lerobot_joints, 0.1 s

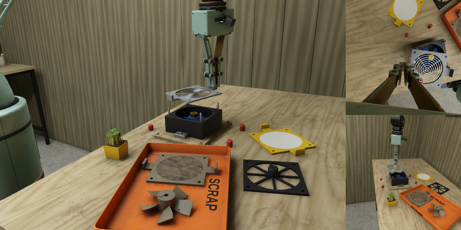R joints 46 36 104 0 39 67, 560 -540 147, 1 -1 -100, -92 39 -1, 5. Torso joints 148. Base. Camera -371 -1000 408, 77 53 -35, 55 -83 -5
{"j1.pos": 45.5, "j2.pos": 35.7, "j3.pos": 104.4, "j4.pos": 0.1, "j5.pos": 39.1, "j6.pos": 67.2, "grip.pos": 3, "t1.pos": 147.9, "forward.pos": 0.0, "left.pos": 0.0, "turn_left.pos": 0.0}

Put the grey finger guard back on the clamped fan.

{"j1.pos": 46.9, "j2.pos": 34.7, "j3.pos": 107.2, "j4.pos": 0.3, "j5.pos": 38.1, "j6.pos": 49.1, "grip.pos": 0, "t1.pos": 147.9, "forward.pos": -0.1, "left.pos": 0.0, "turn_left.pos": 0.0}
